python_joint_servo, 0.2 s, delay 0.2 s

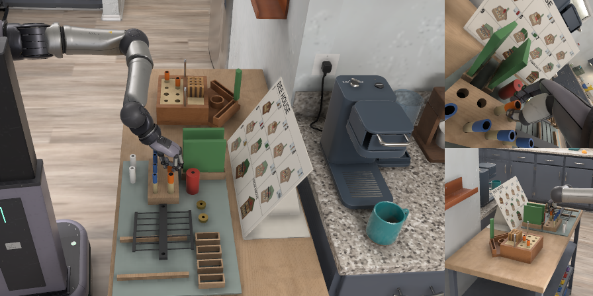R joints 62 84 -51 105 134 -75 -87, -240 -518 920, 0 0 -100, -37 -93 0, 12, tips 13 25 105, 21 50 106, 5 50 106, -8 34 55. Torso joints 799. Base. Camera -1289 -403 1897, 74 -19 -65, -19 -98 6
arm.servo_j([1.090, 1.458, -0.891, 1.831, 2.340, -1.305, -1.515])
arm.gripper.move(0.012)
arm.move_thumb(0.013, 0.025, 0.105)
arm.move_index(0.021, 0.050, 0.106)
arm.move_middle(0.005, 0.050, 0.106)
arm.move_ring(-0.008, 0.034, 0.055)
torso.move(0.799)
base.move(0.000, 0.000, 0.000)

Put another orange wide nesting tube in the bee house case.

arm.servo_j([1.066, 1.443, -0.930, 1.848, 2.324, -1.356, -1.475])
arm.gripper.move(0.000)
arm.move_thumb(0.013, 0.038, 0.101)
arm.move_index(0.019, 0.045, 0.103)
arm.move_middle(0.005, 0.047, 0.104)
arm.move_ring(-0.008, 0.034, 0.052)
